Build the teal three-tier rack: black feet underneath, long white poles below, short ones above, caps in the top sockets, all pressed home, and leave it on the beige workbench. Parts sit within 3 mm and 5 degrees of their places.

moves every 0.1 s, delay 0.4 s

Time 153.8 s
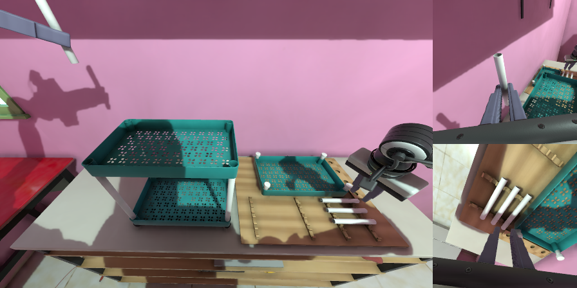C540 R614610311537592513467500594024e634541242 L421510341570542557563499423013e365529245 E500540

R494510482500515499500
R496517489499509499500
R499520496500503500500
R500513499500501500500
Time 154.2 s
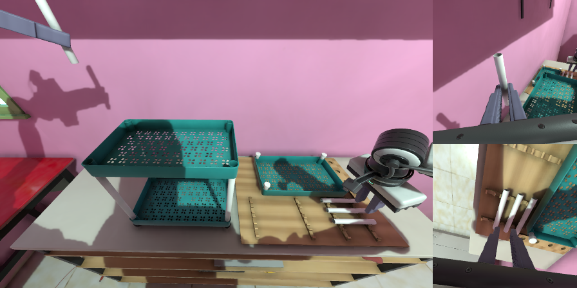C540 R612611302541591504492499600024e633542243 L421510341570542557563499423013e365529245 E500540

hold
hold
hold
R500507500e501497502
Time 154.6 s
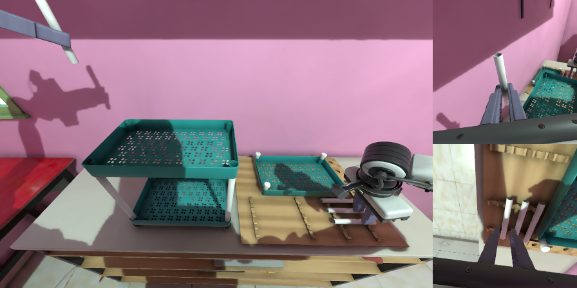C540 R611618299542591500501500600024e633543245 L421510341570542557563500423013e365529245 E500540

R500514500
R500516501
R500517500
R501516500
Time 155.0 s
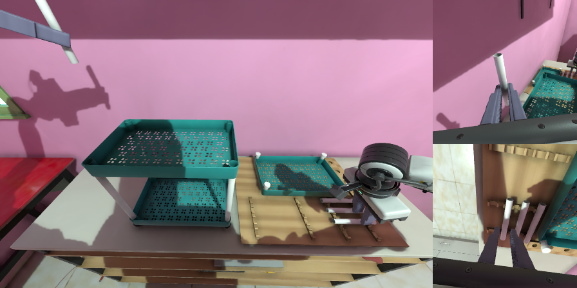C540 R611619299542591499501500600024e633543246 L421510341570542557563500423013e365529245 E500540

R501514500
R500508500
hold
hold
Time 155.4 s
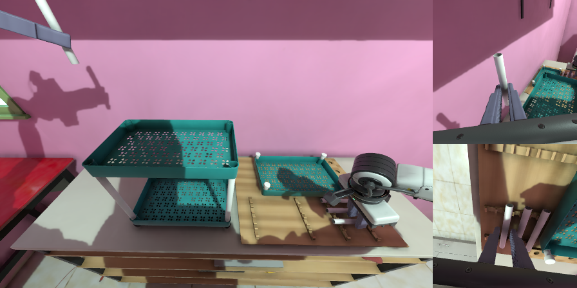C540 R611627299542591499501500600024e632544247 L421510341570542557563499423013e365529245 E500540

R500500500500500501476
hold
R500499500500500500500
hold
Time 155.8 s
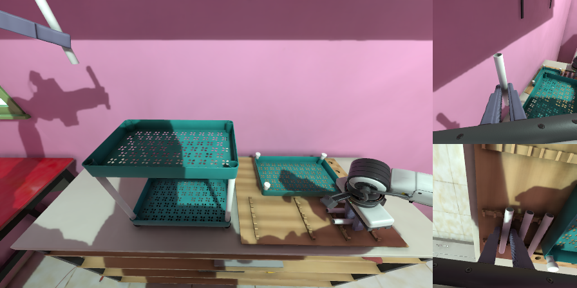C540 R611629299542591500501500600024e632545248 L421510341570542557563499423013e365529245 E500540

hold
hold
R500487500
R500475501500500502500
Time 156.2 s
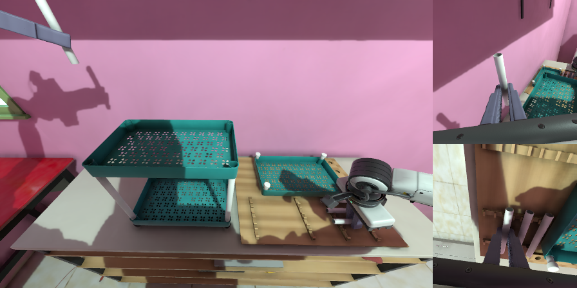C540 R611629299542591500501500600013e632545247 L421510341570542557563500423013e365529245 E500540

R501473504501501508500
R502478508502502513500
R502485511503503517500
R502491511503502518500
R502492511503502518500
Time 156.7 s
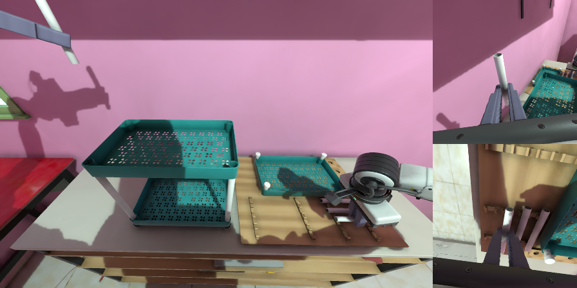C540 R611622299539592500501500600013e634543243 L421510341570542557563499422013e365529245 E500540

R501492511503502518500
R501492511503502518500
R502491511503503518500
R502490511503503518500
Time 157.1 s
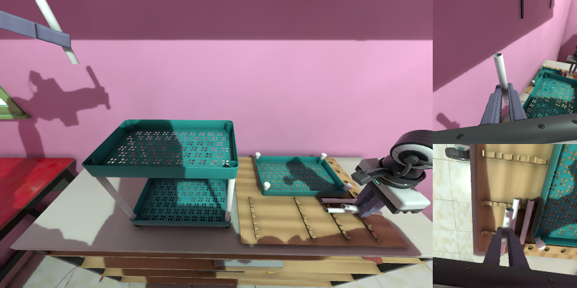C540 R612615304514599503505497600013e636542234 L421510341570542557563499422013e365529245 E500540

R502490511503502518500
R502491511503502518500
R502491511503502518500
R502490511502502518500
